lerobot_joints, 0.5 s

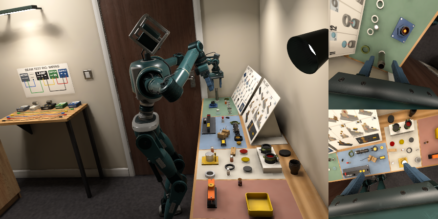R joints 101 74 -65 127 -80 109 -118, 355 -308 363, 28 -4 -96, -14 -99 0, 110. L joints 91 58 -103 69 -85 80 103, 523 446 133, -1 0 -100, -100 -4 1, 50. Torso joints 440. Base. Camera 155 -1592 723, -4 94 -34, 99 0 -14
{"right_j1.pos": 101.5, "right_j2.pos": 74.0, "right_j3.pos": -64.9, "right_j4.pos": 127.4, "right_j5.pos": -79.7, "right_j6.pos": 108.9, "right_j7.pos": -118.0, "right_grip.pos": 100, "left_j1.pos": 91.3, "left_j2.pos": 57.9, "left_j3.pos": -102.8, "left_j4.pos": 69.2, "left_j5.pos": -85.0, "left_j6.pos": 79.7, "left_j7.pos": 102.8, "left_grip.pos": 45, "t1.pos": 439.9, "forward.pos": 0.0, "left.pos": 0.0, "turn_left.pos": 0.0}

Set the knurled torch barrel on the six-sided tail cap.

{"right_j1.pos": 101.4, "right_j2.pos": 74.0, "right_j3.pos": -64.9, "right_j4.pos": 127.4, "right_j5.pos": -79.7, "right_j6.pos": 108.9, "right_j7.pos": -118.0, "right_grip.pos": 100, "left_j1.pos": 87.2, "left_j2.pos": 57.5, "left_j3.pos": -102.8, "left_j4.pos": 63.8, "left_j5.pos": -84.6, "left_j6.pos": 76.1, "left_j7.pos": 97.7, "left_grip.pos": 45, "t1.pos": 439.9, "forward.pos": 0.1, "left.pos": 0.1, "turn_left.pos": 0.0}
